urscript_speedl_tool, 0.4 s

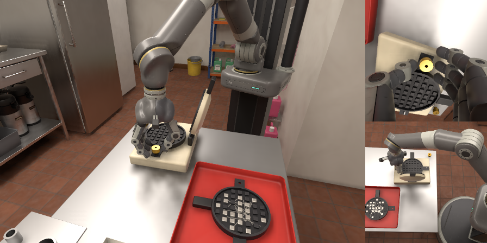R -87 414 543, -5 100 0, -100 -5 -7, 33, tips 0 -29 176, 30 27 178, 0 28 178, -30 27 178. Base. Camera 497, 0 51 86, 100 0 0

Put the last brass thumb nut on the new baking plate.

speedl(in_tool([-0.002, 0.002, -0.057, -0.02, 0.01, 0.00]), a=5)
rq_move(183)
set_thumb([0.000, -0.013, 0.000])
set_index([0.000, 0.012, 0.000])
set_middle([0.000, 0.010, 0.000])
set_ring([0.000, 0.013, 0.001])
set_base([0.000, 0.000, 0.000])
